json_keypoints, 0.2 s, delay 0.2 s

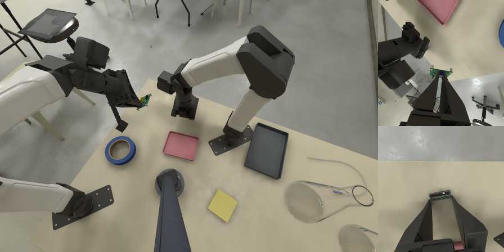R 285 -197 12, 6 -5 -100, -60 -80 0, 46. L 269 -1 155, 21 -54 -82, 28 83 -48, 9. Camera -102 -26 626, 42 -19 -89, -41 -91 0
{"right": {"points": [277.3, -190.9, 132.1, 304.7, -170.3, 12.4, 265.5, -223.0, 12.4]}, "left": {"points": [243.9, 63.1, 253.1, 272.6, 10.7, 148.0, 264.6, -13.4, 161.8]}}

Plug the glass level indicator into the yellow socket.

{"right": {"points": [278.7, -190.0, 140.7, 303.4, -171.0, 20.8, 266.5, -220.2, 21.2]}, "left": {"points": [243.9, 63.1, 252.9, 271.8, 8.7, 149.0, 265.2, -11.4, 160.5]}}
